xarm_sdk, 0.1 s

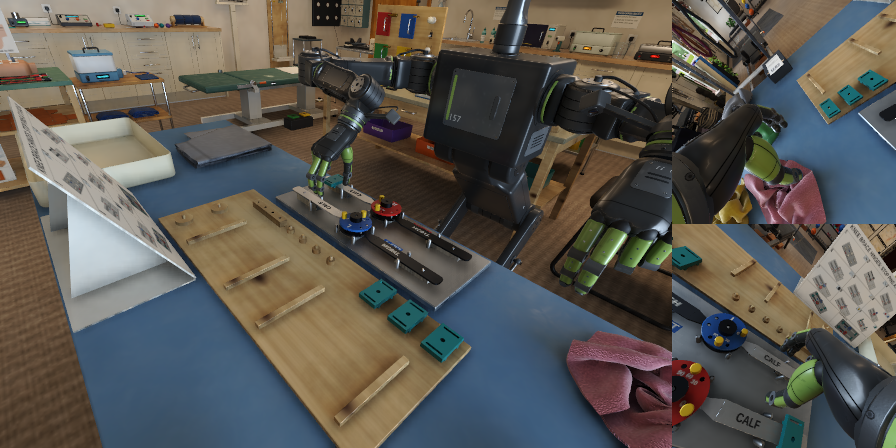R 464 -117 81, 1 0 -100, 100 1 1, 69, tips 16 5 125, 24 90 126, 6 89 125, -10 40 66, -21 39 59. L 481 393 181, -1 0 -100, -100 0 1, 71, tips 15 -4 125, 24 -89 125, 6 -90 126, -10 -40 66, -21 -39 60. Base. Camera 940 423 440, -56 -62 -55, -76 65 4
right.set_servo_cartesian([463.7, -117.3, 81.0, 179.7, 0.1, 90.4])
right.set_gripper_position(614)
right.move_thumb(15.6, 5.1, 124.9)
right.move_index(24.0, 89.5, 125.6)
right.move_middle(6.5, 89.3, 125.2)
right.move_ring(-9.8, 40.4, 65.8)
right.move_little(-21.0, 39.1, 59.2)
left.set_servo_cartesian([480.9, 392.6, 180.7, 179.7, 0.2, -89.8])
left.set_gripper_position(627)
left.move_thumb(14.9, -3.9, 124.7)
left.move_index(23.6, -89.5, 125.4)
left.move_middle(6.1, -90.0, 125.5)
left.move_ring(-9.8, -40.2, 66.1)
left.move_little(-21.2, -39.1, 59.7)
base.move(0.0, 0.0, 0.0)

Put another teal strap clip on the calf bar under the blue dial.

right.set_servo_cartesian([486.2, -66.4, 81.9, 179.4, 0.1, 90.6])
right.set_gripper_position(626)
right.move_thumb(14.7, 4.1, 123.9)
right.move_index(23.9, 89.8, 125.5)
right.move_middle(6.4, 89.4, 125.2)
right.move_ring(-9.8, 40.5, 65.3)
right.move_little(-20.7, 39.1, 59.2)
left.set_servo_cartesian([481.0, 392.9, 180.3, 179.7, 0.1, -89.8])
left.move_thumb(15.0, -3.6, 124.6)
left.move_index(23.6, -89.6, 125.4)
left.move_middle(6.0, -89.3, 125.5)
left.move_ring(-9.9, -39.5, 66.0)
left.move_little(-20.6, -39.1, 59.3)
